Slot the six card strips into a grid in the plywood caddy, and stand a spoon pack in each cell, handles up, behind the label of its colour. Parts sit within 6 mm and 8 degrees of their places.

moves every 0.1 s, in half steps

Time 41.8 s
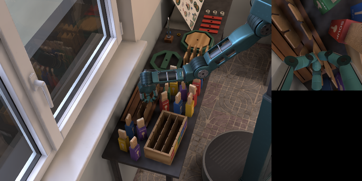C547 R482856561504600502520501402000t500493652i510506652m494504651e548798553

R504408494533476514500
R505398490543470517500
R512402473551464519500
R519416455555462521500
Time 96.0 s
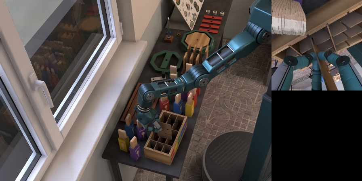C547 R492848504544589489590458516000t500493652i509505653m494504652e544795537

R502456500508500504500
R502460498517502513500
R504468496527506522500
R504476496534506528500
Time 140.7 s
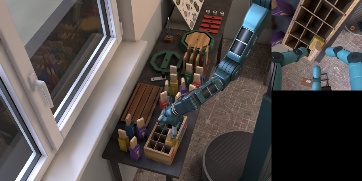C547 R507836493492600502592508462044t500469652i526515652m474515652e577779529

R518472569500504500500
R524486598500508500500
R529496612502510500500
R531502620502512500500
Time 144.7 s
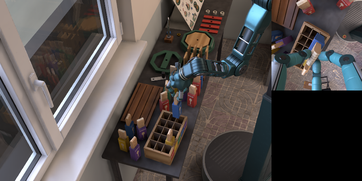C547 R518815523491599505589510457014t500479653i511506650m489506650e589790547

R491516417498496500500
R493522449
R497516478
hold
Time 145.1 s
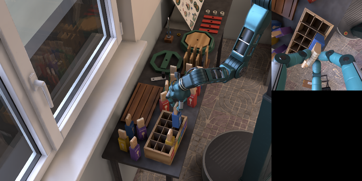C547 R517818514491600505590510457014t500479653i511506650m489506650e586788541

R500500500
hold
R500502500
R502504500500498500500
R502508500498498500500
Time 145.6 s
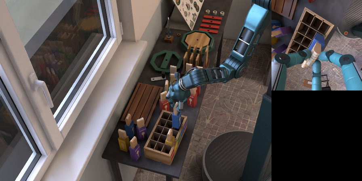C547 R517819513491600504590510458014t500479653i511506650m489506650e586788541

R502510500498498502500
R502510502
R502508500
R500504500
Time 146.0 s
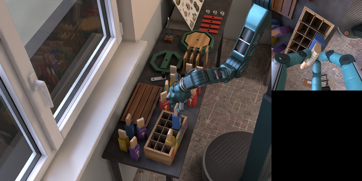C547 R517821514491600503590510458014t500479653i511506650m489506650e587789542

hold
hold
R500502500
R500504502
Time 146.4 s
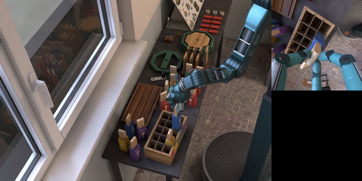C547 R517821513491599503590510458014t500479653i511506650m489506650e587789542

R500508502
R500510500
R500510500
R502508500
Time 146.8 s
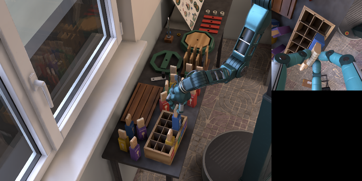C547 R517824514491600503590510458014t500479653i511506650m489506650e588789543

R502506500
R500502500
hold
hold
R500512500
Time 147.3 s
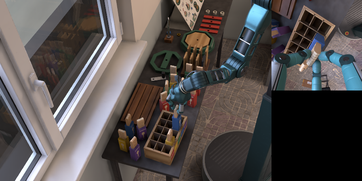C547 R517824514491600503590510458014t500479653i511506650m489506650e588789543

R500526500
R502542500
R500550500
R500558500
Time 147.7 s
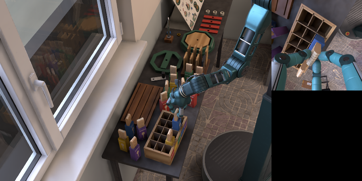C547 R517832514491600504590510459014t500479653i511506650m489506650e589790544

R500556500
R502542500
R502524500
R500510500
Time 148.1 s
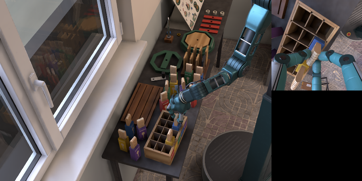C547 R517841514491600504590510458014t500479653i511506650m489506650e591791545

hold
hold
hold
Rt500509495i496498497m504498497
Rt500499498i507504501m493504501
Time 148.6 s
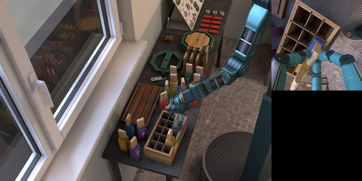C547 R517841514491600503590510458015t500478653i511506649m489506649e591791545

Rt500492500i515509503m485509503
Rt500491500i516509503m484509503
Rm488507502
Rm495503501
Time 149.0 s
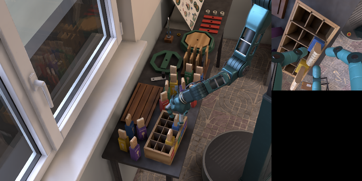C547 R517841514491599503590510458045t500469652i526515652m473515652e591791545

Ri501501500m499501500
R500496500
R500478500t500501500
R504460508500502500500
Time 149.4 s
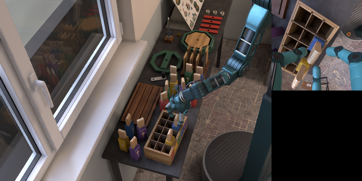C547 R517838514490599503590510458045t500469652i527516652m473516652e590791545

R524458541504508498500
R547470581508516498500
R560486606510524499500
R561494618512532497500
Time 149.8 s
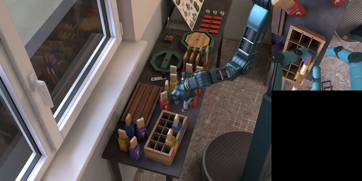C547 R526833531492599509584512447045t500470652i527516652m473516652e597794551

R549500625514536495500
R528502628514538493500
R506502633514538493500
R490502632514538493500
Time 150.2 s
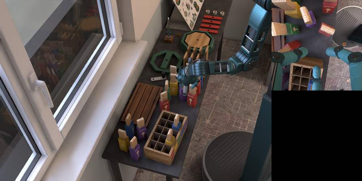C547 R531833557500598519568514428045t500470652i527516652m473516652e603795558

R482502625512532493500
R479504615510526495500
R483518581506518496500
R489530543504510498500
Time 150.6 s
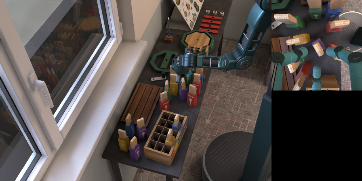C547 R528835578508597523556515418045t500470652i527516652m473516652e598795561

R497524516
hold
R500500500
hold
R500502500t500502500i498499500m502499500
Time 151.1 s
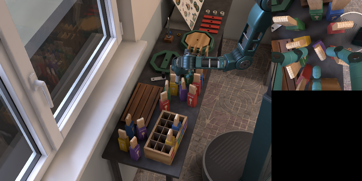C547 R528837579507597524555516418045t500470652i527516652m473516652e598795561

R500510500t500504500i496498500m504498500
R500520502502500500500t500504500m504498500
R500530502t500504500i496498500m504498500
R500532500t500504500i496498500m504498500
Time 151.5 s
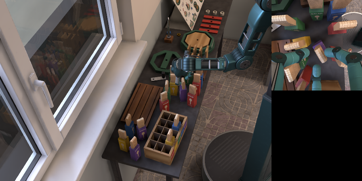C547 R528841579508597525555517418036t500474652i523513652m477513652e598795561

R500526500500498502500t500504500i496498500m504498500
R500516500t500504500i496498500m504498500
Rt500504500i496498500m504498500
R500502500t500504500i496498500m504497500
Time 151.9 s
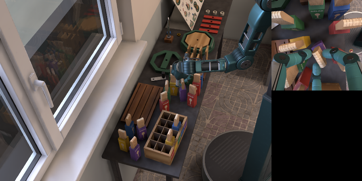C547 R528845579506597525556517419026t500479652i519511652m481511652e599795561

Rt500504500i496498500m504497500
Rt500499500i501500500m505497500
Rt500502499i496498498m503498498
Rt500507497i489494495m509495495
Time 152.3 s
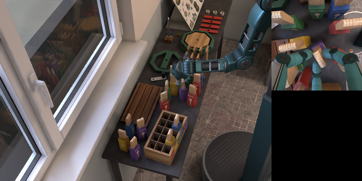C547 R528845579506597525556517419022t500481652i519511653m485509653e599795561

Rt500512494i483490491m514492491
Rt500512495i483490491m514492492
Rt500509496
hold
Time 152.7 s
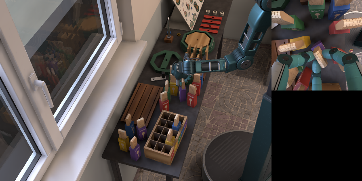C547 R528845579506597525556517419015t500487650i518510652m489506650e599795561

hold
R500474500
R500446500
R498416500
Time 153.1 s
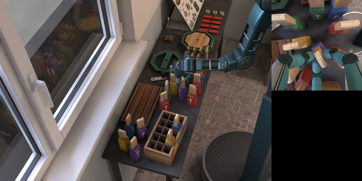C547 R528840579506597525556517419014t500487650i518510652m489506650e599795561

R500396498
R498380494
R497378488500502500500
R498400474491508510500
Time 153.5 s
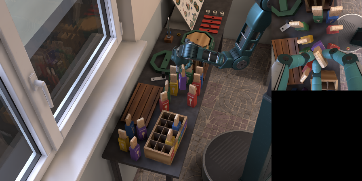C547 R528817578506597525555518419014t500487650i518511652m489506650e592793560

R498428460481514521500
R500458462470524532500
R500476470461532542500
R503488476455536545500
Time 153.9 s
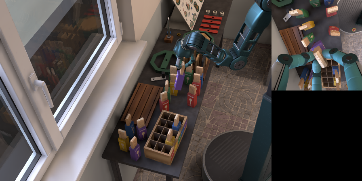C547 R527806570486599506538511408014t500487650i518511652m489506650e592793559

R503492478451538545500
R503496478449538543500
R501498478450538539500
R501500478448538537500
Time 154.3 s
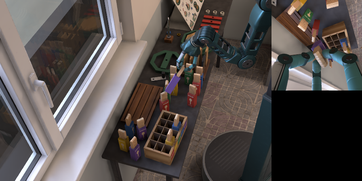C547 R526805564455587481513485402014t500487650i518511652m490506650e604796563

R499502478446540535500
R501502478444540533500
R501502478444540529500
R501502478442542525500
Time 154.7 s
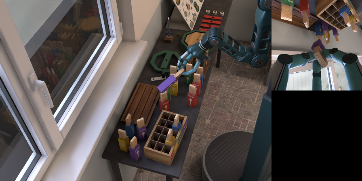C547 R526804559429563467493448415014t500487650i518511653m490506650e620796564

R499502478441542520500
R499504476439542516500
R499502476437540514500
R499502476437540508500
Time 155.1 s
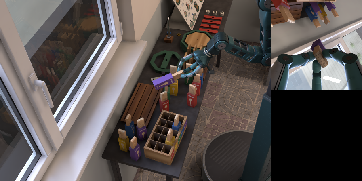C547 R525804554413539469481416448014t500487650i518511653m490506650e632795564

R499502476438540504500
R499502476436540498500
R499500476436540494500
R497500476439540488500
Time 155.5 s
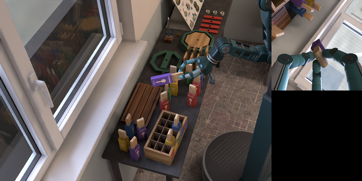C547 R525804550406527482473404497014t500487650i519511653m490506650e636794566

R498500474439540484500
R496498474439538478500
R496498474439538474500
R496496474442536468500
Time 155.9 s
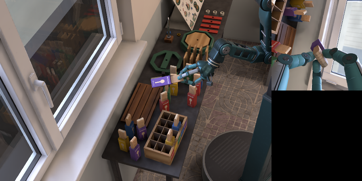C547 R524804544407536495466418546014t500488650i519511653m490506650e631795567

R496496474446534465500
R496496474448534459500
R494496474451534455500
R493498476453534451500
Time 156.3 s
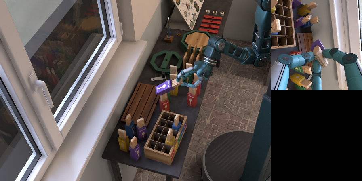C547 R524804539420560499463453580014t500488650i519511653m490506650e618796564

R494498474457532449500
R492498471459530445500
R492498471461530442500
R492500469466528440500
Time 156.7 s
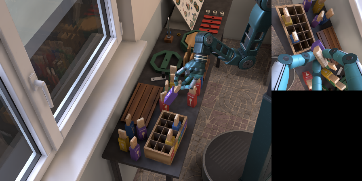C547 R523805533448585492473493596014t500488650i519511653m490506650e599795562

R492506465470526440500
R492520467477520451500
R494532472486514465500
R499540482493506482500
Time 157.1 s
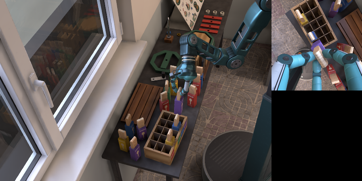C547 R522809526479596482489516598014t500488650i519511653m490506650e587792560

R502540492
R502526500
hold
hold
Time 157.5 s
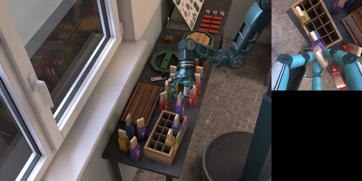C547 R522814525482597481491517598014t500488650i519511653m490506650e589792560

hold
R500502498504504500500
R500506496508508500500
R500514496508506500500
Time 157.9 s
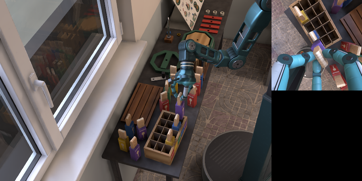C547 R522815525482597485493514599014t500488650i519511653m490506650e590792560

R500520498
R500526500502502500500
R500528500
R502524500
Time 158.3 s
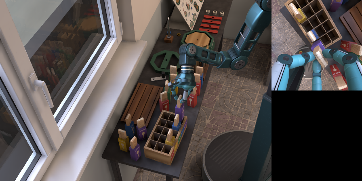C547 R522820524481597487495512599014t500488650i519511653m490506650e592793560

R500514500
R500506500
hold
hold
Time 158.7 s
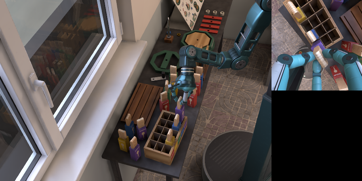C547 R522822524481597487495512599014t500488650i519511653m490506650e592793560

hold
R502500500
R502502498
R502506498
R502510500
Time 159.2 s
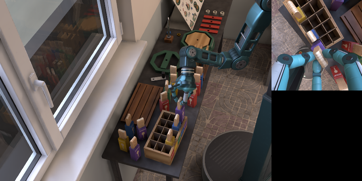C547 R522823524481597487495512599014t500488650i519511653m490506650e593793560

R500512500
R500510500
hold
hold
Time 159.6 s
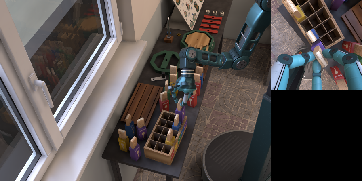C547 R522825524481597487495512599014t500488650i519511653m490506650e593793560

hold
R500512500
R500526500
R500542502
R500552502
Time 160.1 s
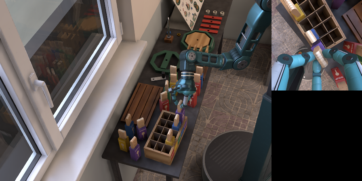C547 R522828524481597487495512599014t500488650i519511653m490506650e595794560

R500556500
R500554500
R500542500
R500526500
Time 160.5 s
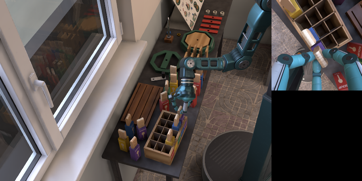C547 R522841524481597487495512599014t500488650i519511653m490506650e597794561

R500510500
hold
hold
hold
Rt500504498i484491492m507496495
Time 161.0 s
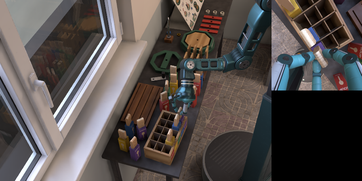C547 R522842524481597487495512599014t500488650i519511653m490506650e597794561

Rt500495500i493496496m498501499
R500498500t500485502i504502499m487507502
Rt500483503i508505500m484509503
Rt500485502i509505500m484509503
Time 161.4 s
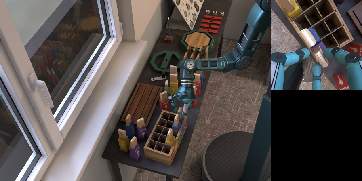C547 R522842524481597487495512599037t500472652i524514652m478513652e597794561

Rt500494501i505503500m492505501
Rt500499500i502501500m497501500
hold
R500490500
R500470500
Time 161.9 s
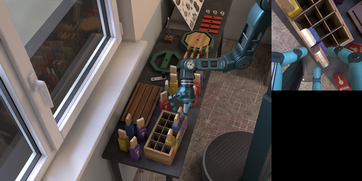C547 R522841524481597487495512599046t500469652i527516652m473516652e597794561

R507458518500512496500
R517458551500536492500
R523468576501556488500
R527480582501570484500
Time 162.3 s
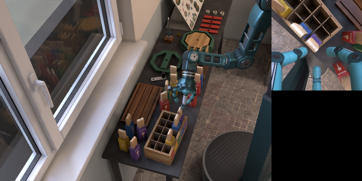C547 R525833533484598491517512598046t500469652i527516652m473516652e601795562

R525488580501574484500
R523492576501576484500
R522492573501572484500
R521494575503568484500
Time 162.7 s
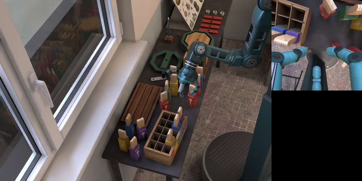C547 R530831549492600497566507575046t500469652i527516652m473516652e609796564

R522494571503558486500
R518494561503544490500
R513496543502528494500
R507498520
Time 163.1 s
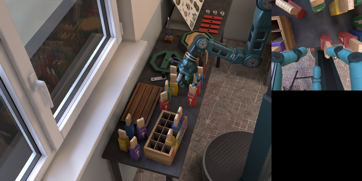C547 R534830562499600499587501549046t500469652i527516652m473516652e611796564

hold
R500500500
hold
B500500498
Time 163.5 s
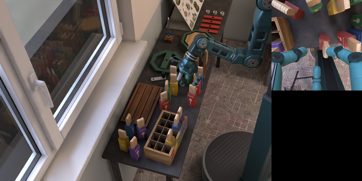C547 R535830563500600500588500548046t500469652i527516652m473516652e611796564

B500500491
B500500480
B500500468
R500500502 B500500458
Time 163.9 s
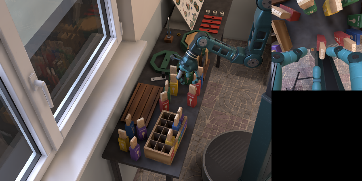C547 R535830567500600500590500544046t500469652i527516652m473516652e612796565

B500500449
B500500441
R500500500500502500500 B500500433
B500500426
